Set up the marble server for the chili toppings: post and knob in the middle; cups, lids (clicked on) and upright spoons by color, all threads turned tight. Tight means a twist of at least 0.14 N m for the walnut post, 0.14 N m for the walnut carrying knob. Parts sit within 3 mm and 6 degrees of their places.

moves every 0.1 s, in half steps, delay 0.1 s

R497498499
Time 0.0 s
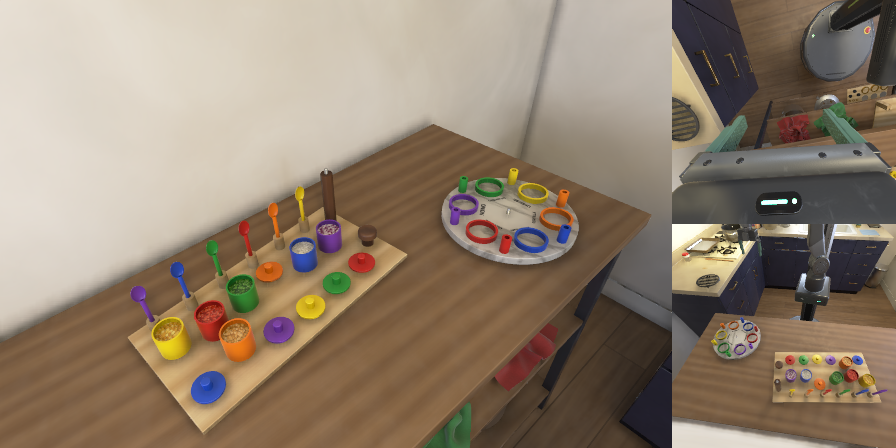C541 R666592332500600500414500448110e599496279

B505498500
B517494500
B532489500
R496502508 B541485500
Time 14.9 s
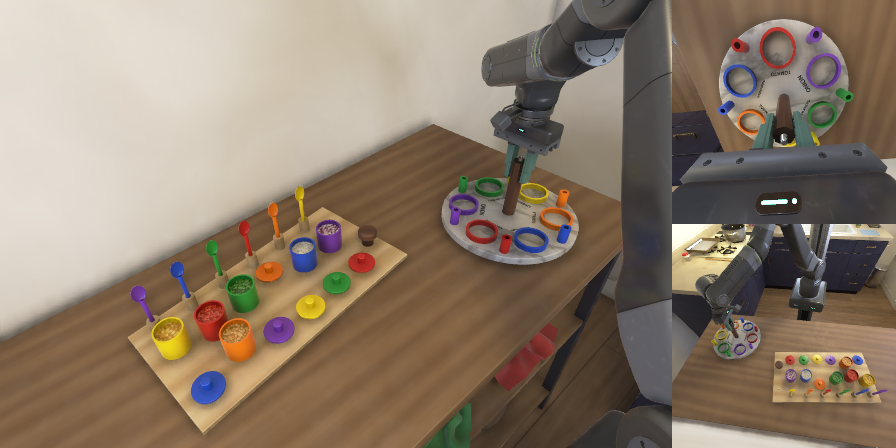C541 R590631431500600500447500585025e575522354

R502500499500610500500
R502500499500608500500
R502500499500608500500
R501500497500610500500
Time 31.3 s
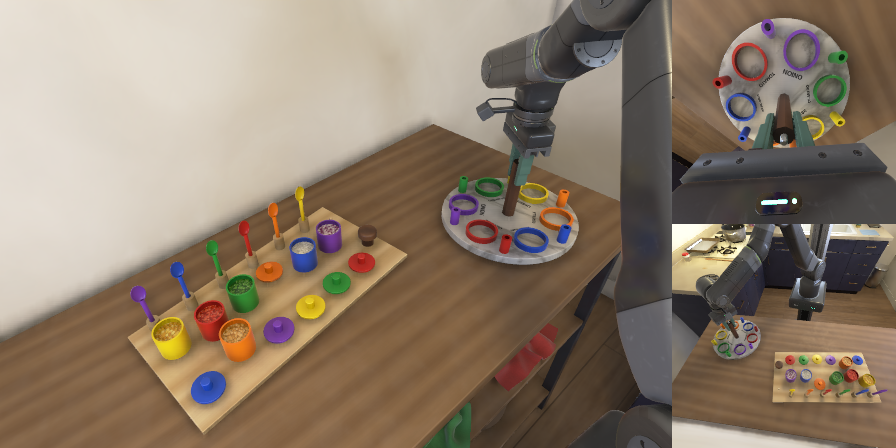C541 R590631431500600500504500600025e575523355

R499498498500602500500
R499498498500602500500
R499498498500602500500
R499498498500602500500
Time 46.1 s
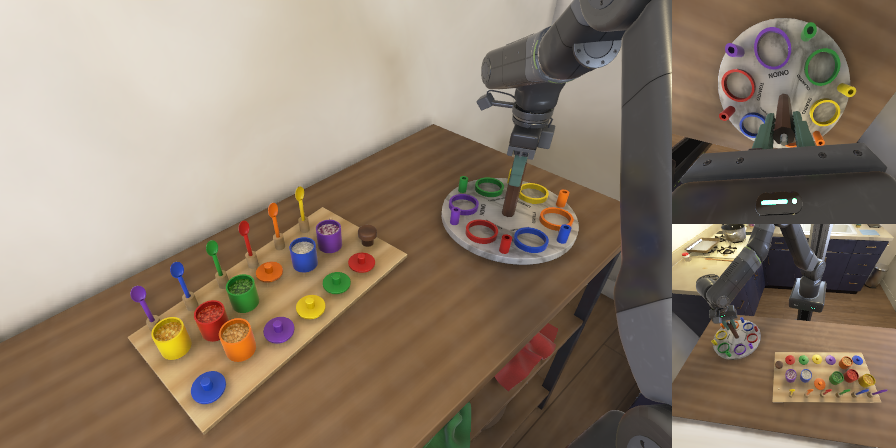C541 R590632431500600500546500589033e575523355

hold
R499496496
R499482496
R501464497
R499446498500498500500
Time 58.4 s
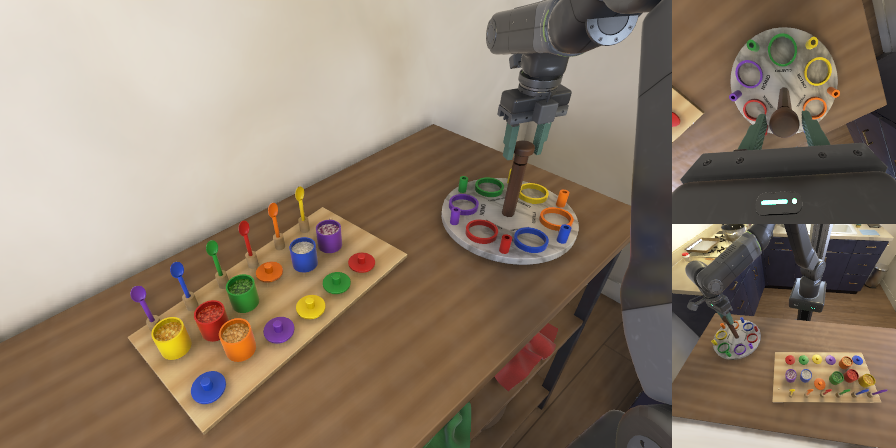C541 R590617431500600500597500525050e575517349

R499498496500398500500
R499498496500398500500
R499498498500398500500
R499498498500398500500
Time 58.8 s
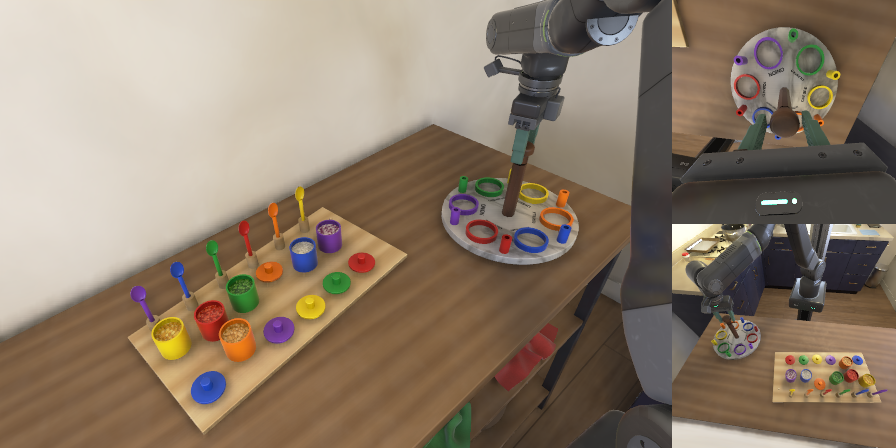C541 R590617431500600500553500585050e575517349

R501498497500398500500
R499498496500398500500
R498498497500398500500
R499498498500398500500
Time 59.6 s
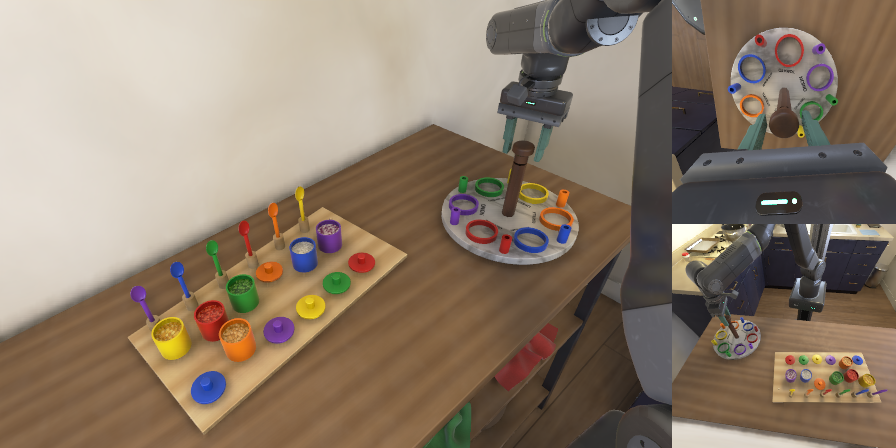C541 R590617431500600500416500555050e575517349

R499498496500398500500
R499498496500398500500
R501498497500398500500
R499498498500398500500
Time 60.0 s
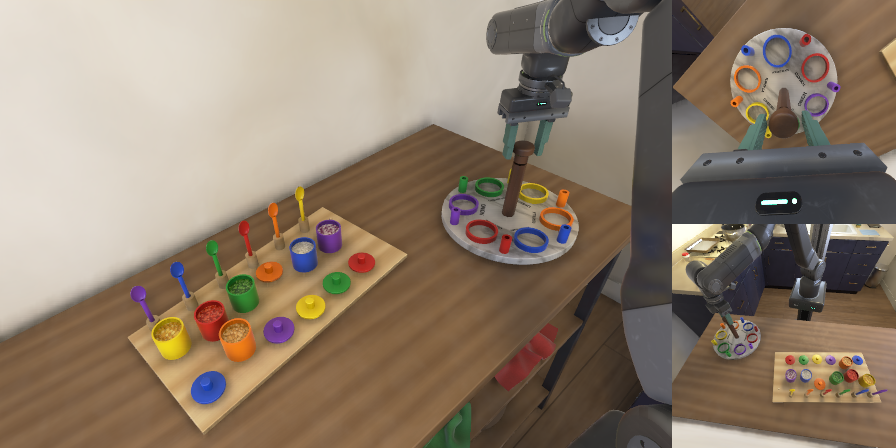C541 R590617431500600500402500481050e575517349

R498498497500398500500
R498498497500398500500
R501498497500398500500
R501498497500398500500
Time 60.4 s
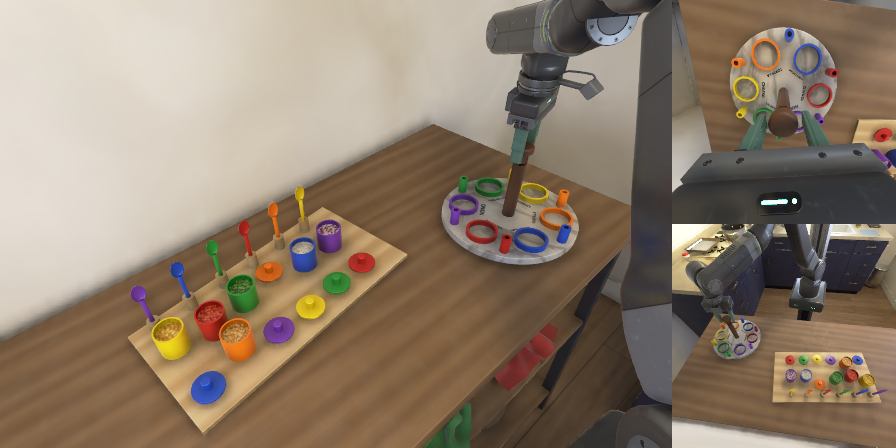C541 R589617431500600500443500418050e575517349

R501498497500396500500
R498498497500396500500
R498498497500398500500
R499498496500398500500
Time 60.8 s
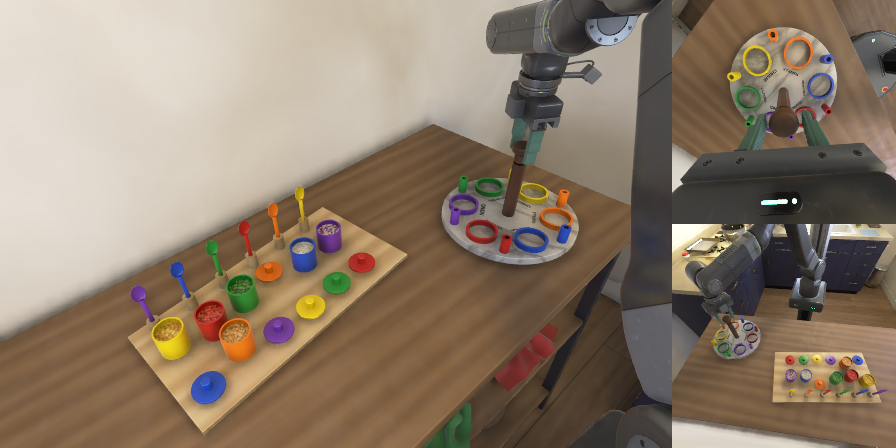C541 R589617431500600500518500402050e575518349

R501498497501398502500
R501496497501398502500
R501496497500398500500
R499498498502404499500
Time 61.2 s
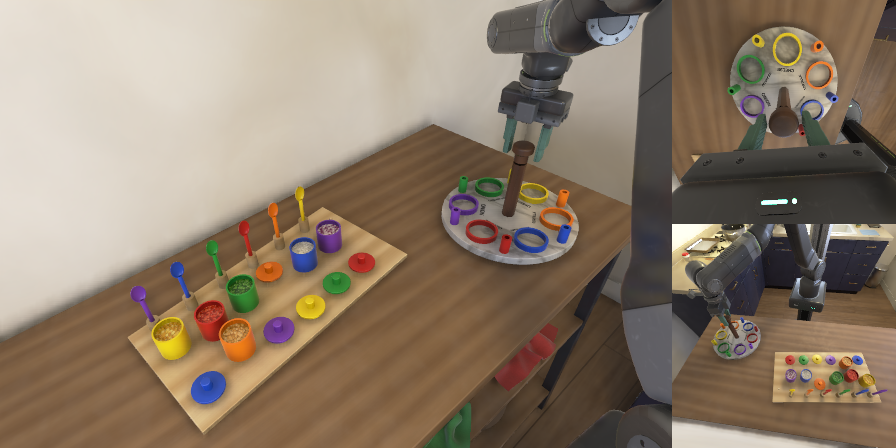C541 R590617431500600500581500442050e575518349

R499500498500432500500
R499498496500462500500
R499498496500484500500
hold
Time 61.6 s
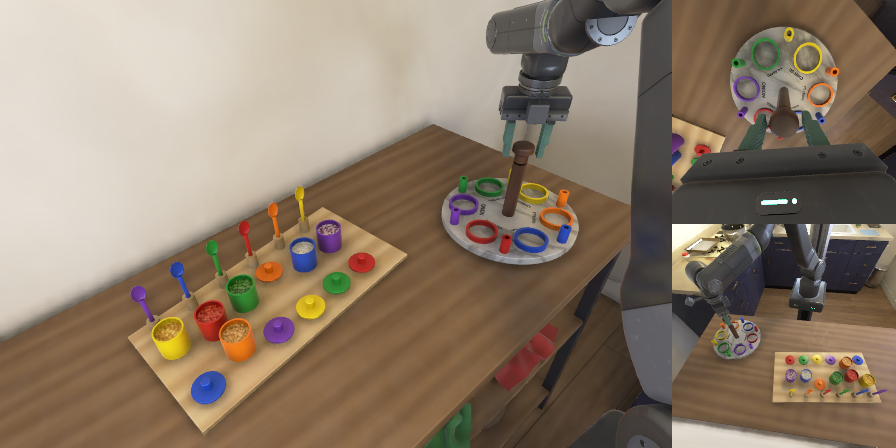C541 R590617431500600500598500482050e575518349

R499498498
R499498498500500500460
R499498498500500500460
R501498497500500500460
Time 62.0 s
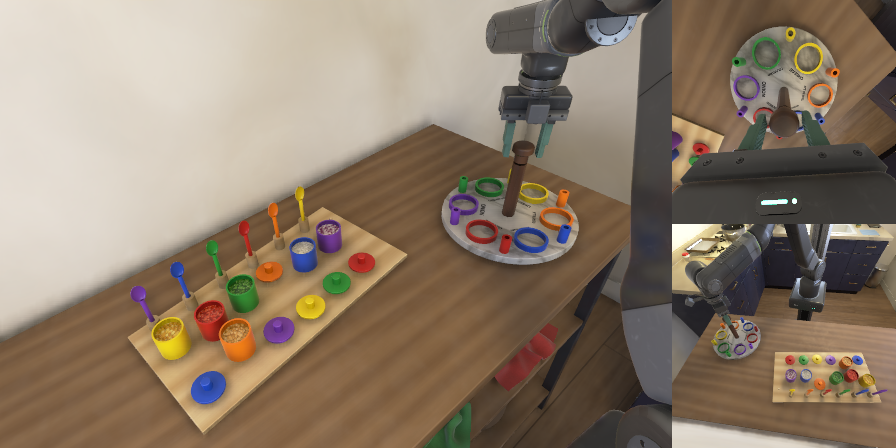C541 R590617431500600499599500483050e575518349

hold
R498498497502500499490
R498498497502500499490
R498498497500508500490
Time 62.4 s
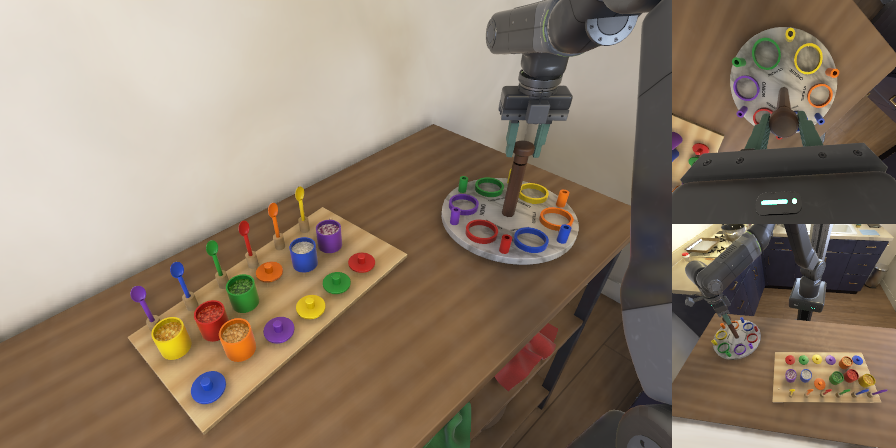C541 R590617431500600500599500483038e575518349

R498498497500544500500
R499498496500582500500
R499498496500598500500
R498498497500602500500
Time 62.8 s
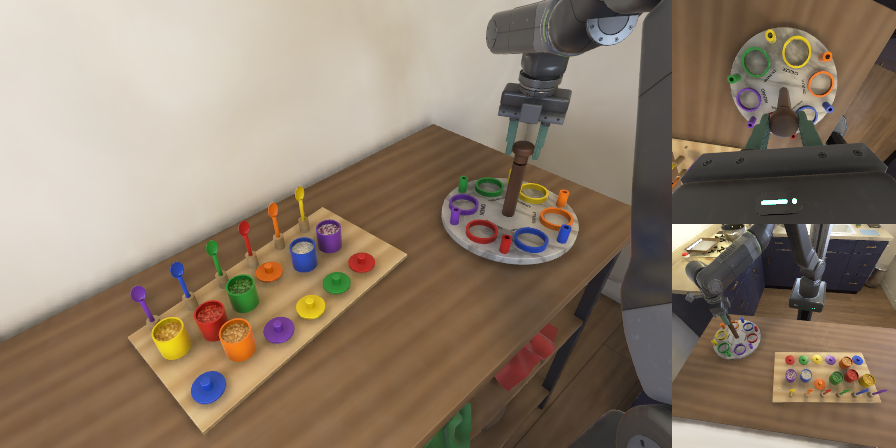C541 R590617431500600500583500445038e575517349

R498498497500602500500
R499498496500602500500
R499498496500602500500
R499498496500602500500
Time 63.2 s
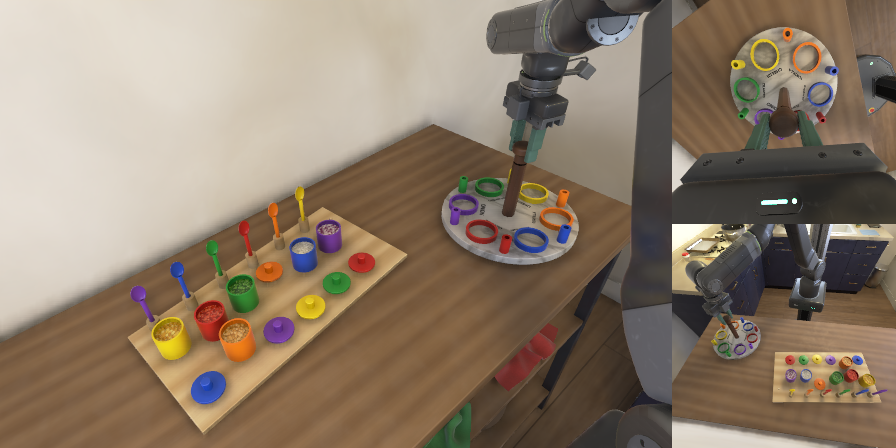C541 R590617431500600500521500402038e575517349

R499498496500602500500
R499498496500604500500
R499498496500604500500
R499498496500602500500
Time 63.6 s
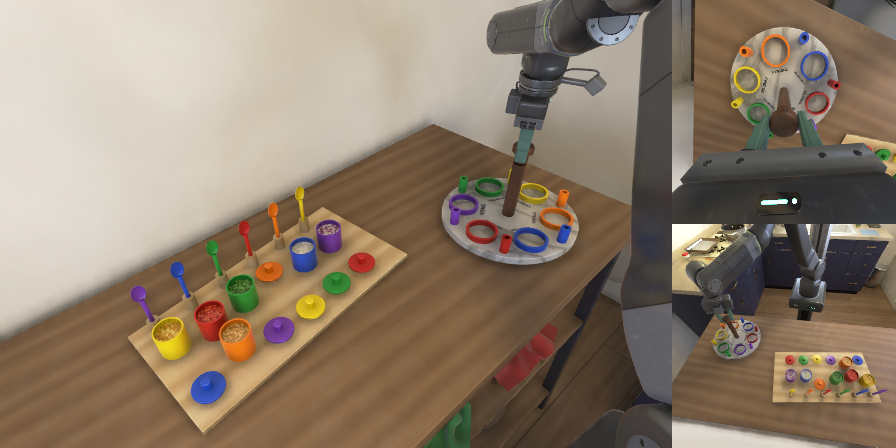C541 R590617431500600500446500416038e575517349

R499498496500602500500
R499498496500602500500
R499498496500602500500
R499498496500602500500
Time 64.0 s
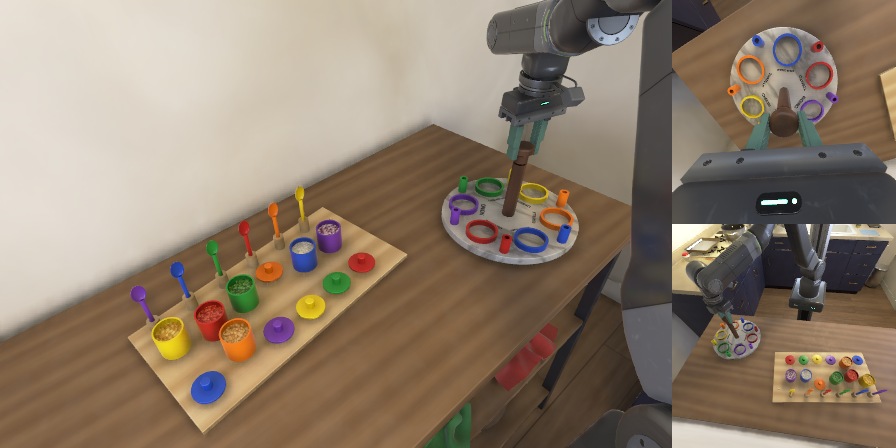C541 R590617431500600501403500477038e575517349

R499498496500602500500
R499498496500602500500
R499498496498602501500
R498498497498604501500
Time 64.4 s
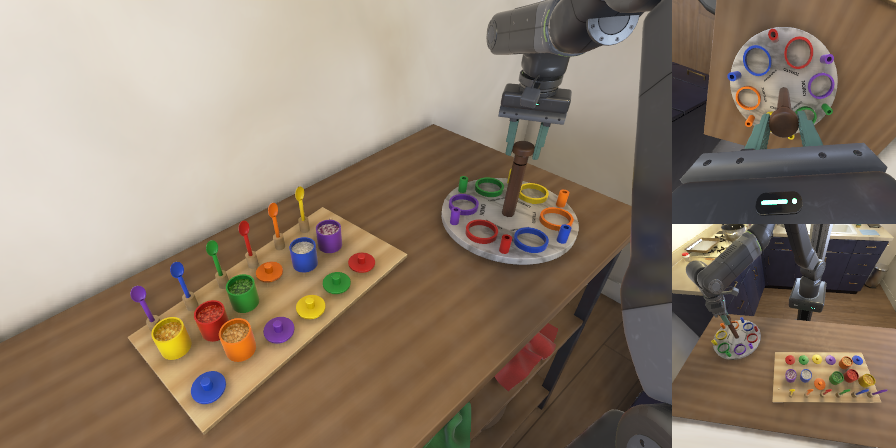C541 R590617431500600501414500551038e575517349

R498498497500604500500
R498498497500602500500
R498498497500602500500
R498498497500602500500
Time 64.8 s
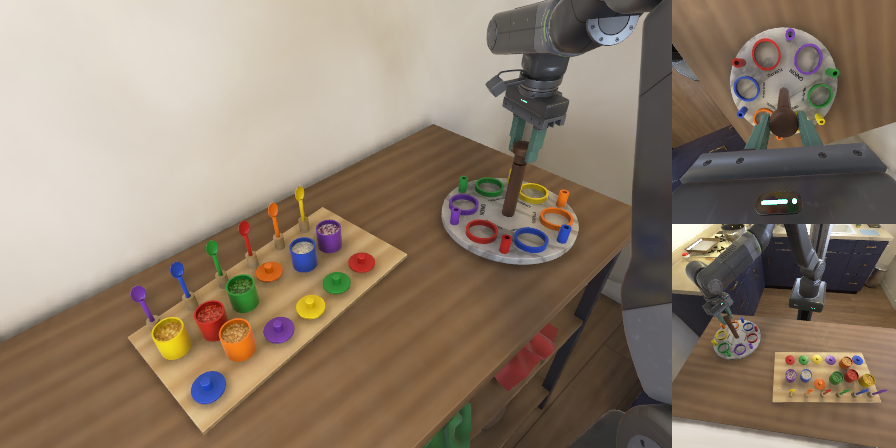C541 R590617431500600500475500597038e575517349

R499498496500602500500
R498498497500602500500
R498498497500602500500
R498498497500602500500
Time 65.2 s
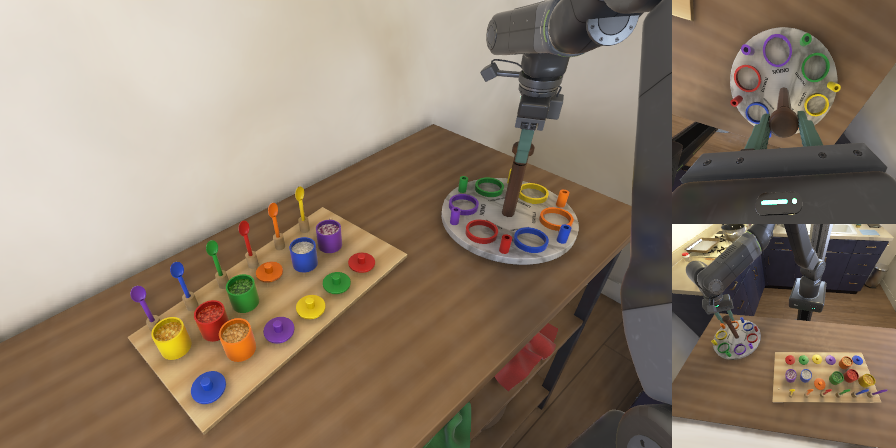C541 R590617431500600500550500587038e575517349

R498498497500602500500
R498498497500598500500
R498498497500570500500
R498498497500538500512
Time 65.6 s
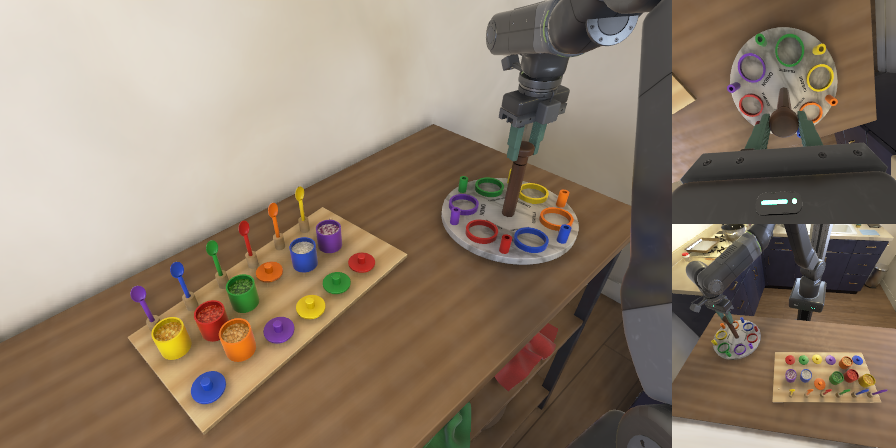C541 R590617431500600500595500532038e575517349

R498498497500516500500
hold
hold
hold
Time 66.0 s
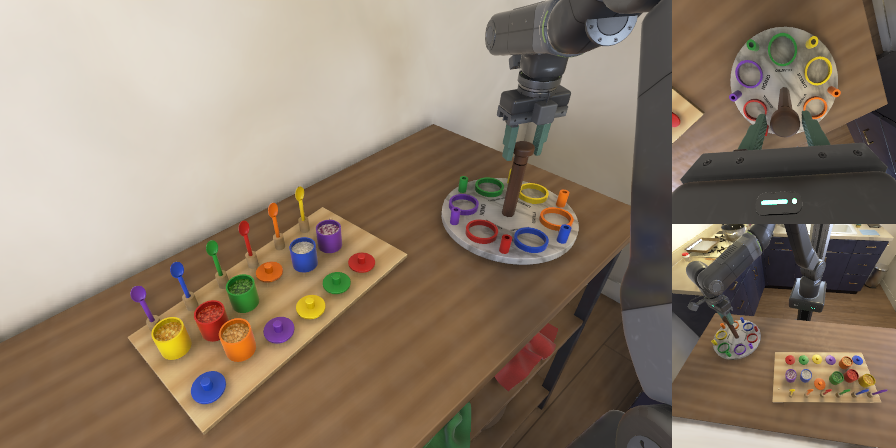C541 R589617431500600500598500521050e575517349

hold
R501498497
hold
R501498497
R501498497
hold
R501498497
hold
R501498497500492500500
R501498497500456500500
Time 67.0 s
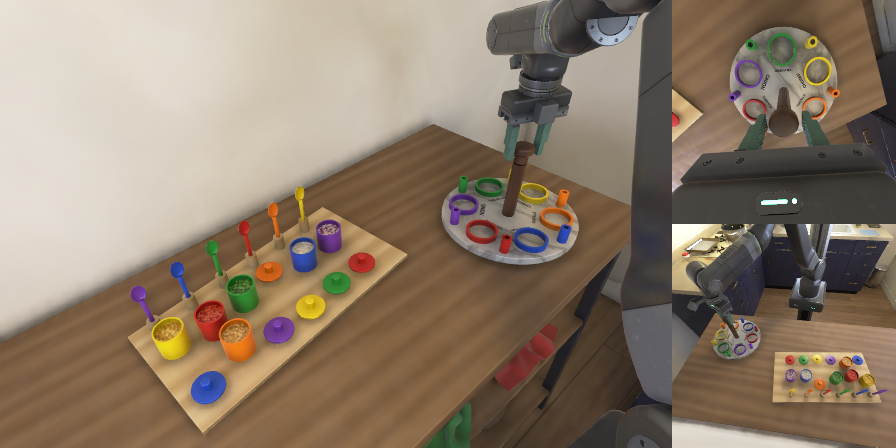C541 R590617431500600500598500522050e575518349

R499498498500420500500
R498498497500402500500
R498498497500398500500
R501498497500398500500
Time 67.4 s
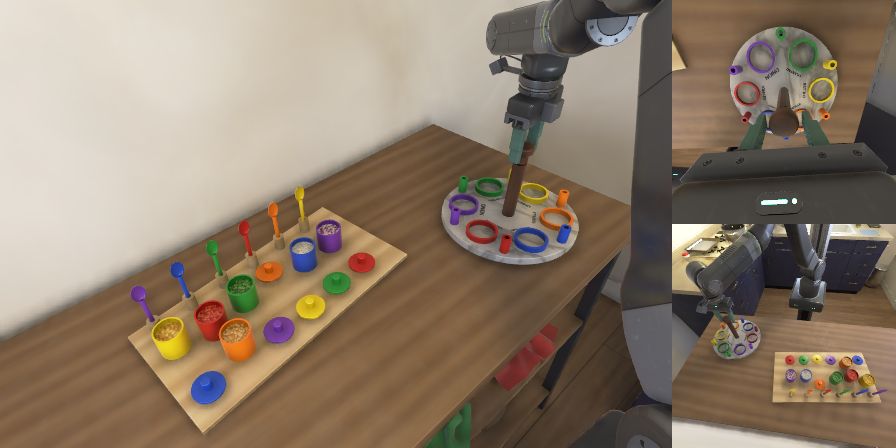C541 R590617431500600500568500573050e575518349

R501498497500398500500
R501498497500398500500
R498498497500398500500
R498498497500398500500
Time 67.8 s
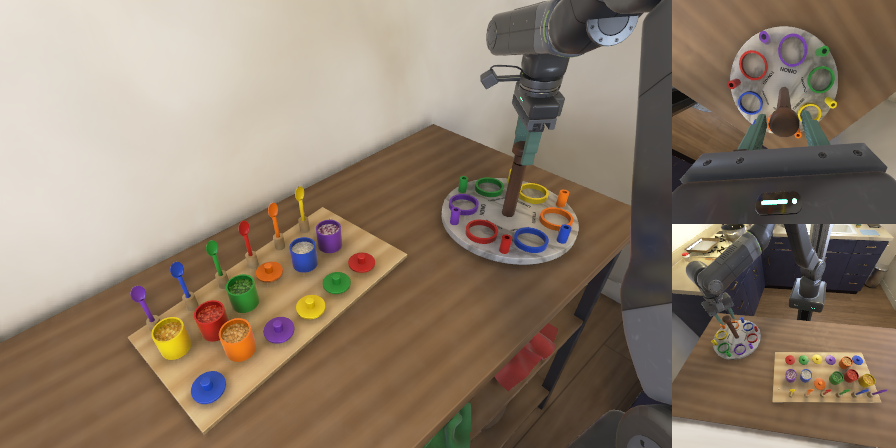C541 R590617431500600500498500600050e575518349

R499498498500398500500
R501498497500398500500
R501498497500398500500
R501498497500398500500
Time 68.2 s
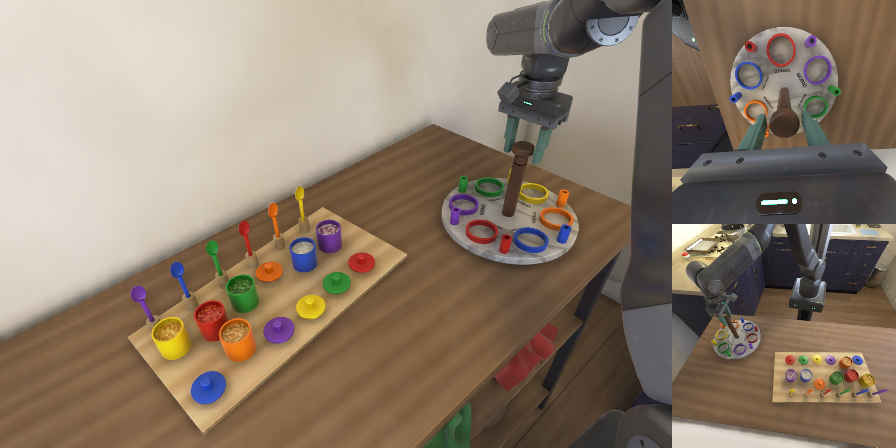C541 R590617431500600500429500570050e575517349

R499498498500398500500
R498498497500398500500
R498498497500398500500
R501498497500396500500
